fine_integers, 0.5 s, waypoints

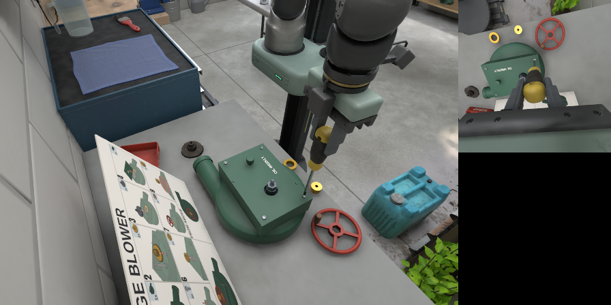R 398 552 294, 0 0 -100, 11 99 0, 32. Camera 704 757 629, -32 -59 -74, -87 50 -2
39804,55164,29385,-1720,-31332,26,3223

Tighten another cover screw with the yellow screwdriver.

39819,55198,28806,4299,-31074,-13,10
